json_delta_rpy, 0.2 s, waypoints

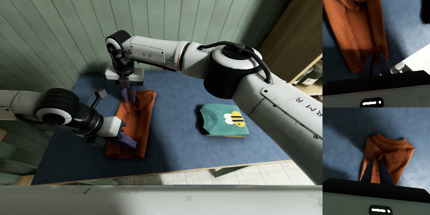R 504 142 35, 1 9 -100, 0 -100 -9, 20. L 298 115 29, 1 -38 -92, -13 -92 38, 20. Base. Head 0 54. Camera 143 0 479, 58 0 -81, 0 -100 0

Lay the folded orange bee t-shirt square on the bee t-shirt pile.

{"right": {"position": {"x": 1.4, "y": 11.7, "z": 0.0}, "rotation": {"roll": 2.3, "pitch": -0.3, "yaw": 0.0}}, "left": {"position": {"x": 0.6, "y": 7.7, "z": -0.2}, "rotation": {"roll": 4.0, "pitch": -0.5, "yaw": 0.5}}, "base": {"forward": -0.1, "left": 0.0, "turn_left": 0.0}}
